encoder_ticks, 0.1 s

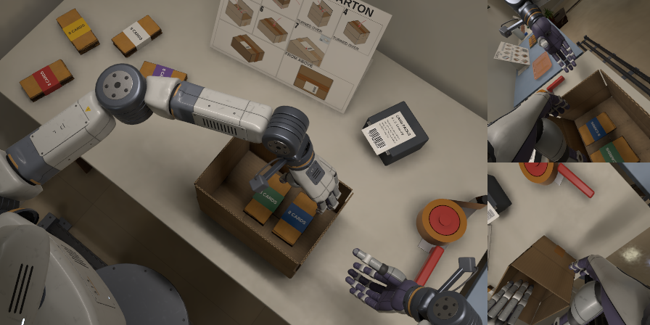R joints 94 59 -83 66 -51 101 -88, 555 -327 246, -21 96 -21, 5 -20 -98, 96, tips 15 -12 123, 21 105 125, 4 106 126, -13 107 122, -28 104 102. L joints 100 -1 -85 60 104 -71 -16, 572 -148 226, -3 15 -99, -22 96 15, 85, tips 15 3 125, 21 -97 126, 4 -97 125, -13 -97 122, -28 -97 106. Torso joints 621. Base. Camera 273 -303 1317, 22 25 -94, 76 -65 0
3114,2725,1100,2793,1473,3200,1043,96,15,-12,123,21,105,125,4,106,126,-13,107,122,-28,104,102,3187,2033,1076,2728,3231,1235,1870,85,15,3,125,21,-97,126,4,-97,125,-13,-97,122,-28,-97,106,621,0,0,2048

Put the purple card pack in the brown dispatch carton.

3114,2724,1099,2795,1472,3198,1045,96,15,-12,123,21,106,124,4,106,125,-12,107,122,-28,104,103,3220,2132,1070,2843,3216,1237,1987,86,15,4,125,21,-98,125,4,-98,125,-13,-98,122,-28,-98,105,622,0,0,2048
